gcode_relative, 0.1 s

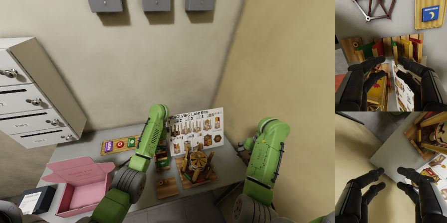R 461 -410 224, 12 -6 -99, 49 87 0, 26, tips 18 -21 147, 18 21 147, -18 20 146, -18 -21 146. L 548 49 192, 0 0 -100, 99 11 0, 24, tips 19 20 146, 18 -20 146, -18 -20 146, -18 20 147. Base. Camera 117 0 839, 74 2 -67, 2 -100 0

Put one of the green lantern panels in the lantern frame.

T2 G91 G1 X0.3 Y1.5 Z-4.3 A0.0 B0.1 C1.9 S24.9
